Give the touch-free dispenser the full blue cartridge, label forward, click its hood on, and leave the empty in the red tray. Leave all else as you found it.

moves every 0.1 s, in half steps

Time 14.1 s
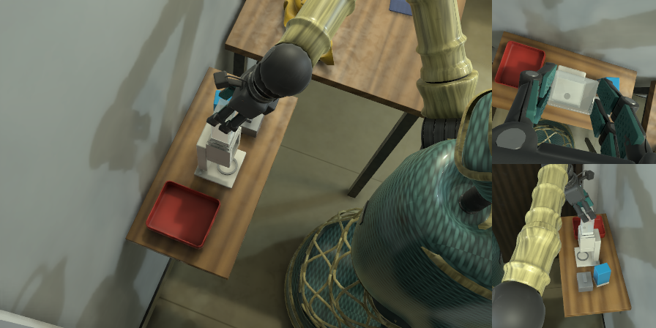C567 R502727376459590515535500594055e593671467

R477458464500500500500
R462486443
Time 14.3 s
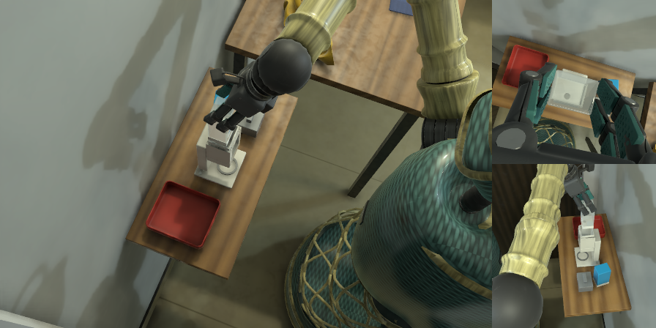C567 R500720373459590515535500594055e591669463

R451514426
R449544423e426494439
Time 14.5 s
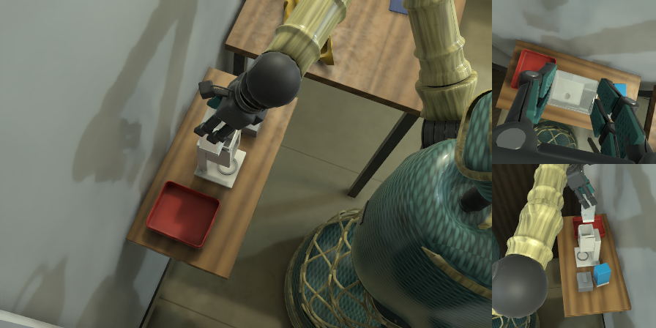C567 R496720367459590515535500594055e585666456

R453566430
R458580440
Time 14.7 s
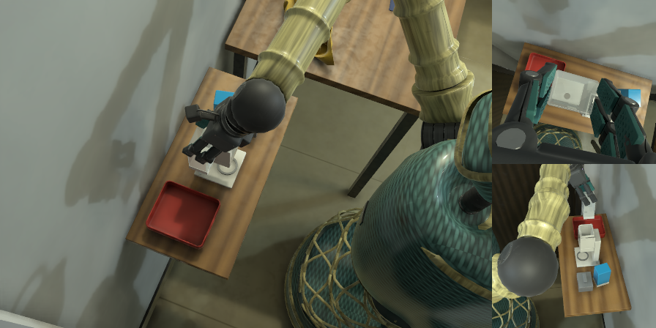C567 R489728357459590516535499594055e576666449

R466586446
R471592452
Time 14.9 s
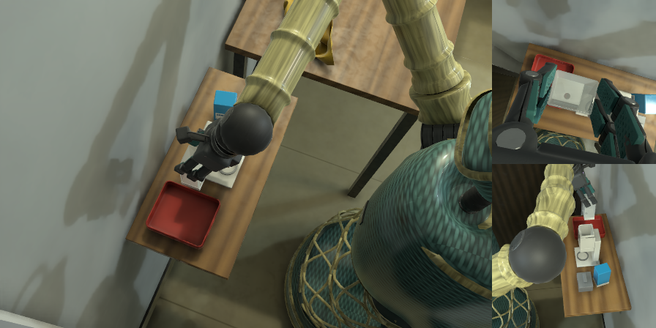C567 R485737351459590516535500594055e569668444

R474598457
R477600464e441530472
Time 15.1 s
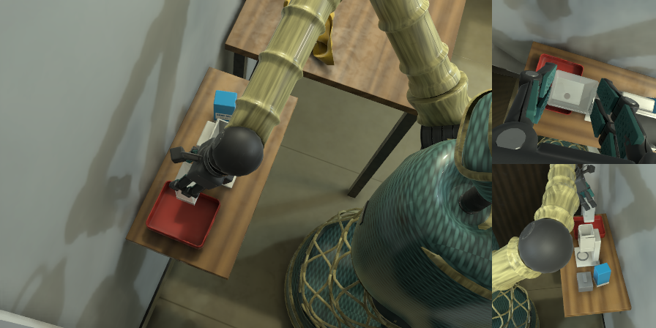C567 R483745347459590516535499594055e563670439

R480600470
R488592481
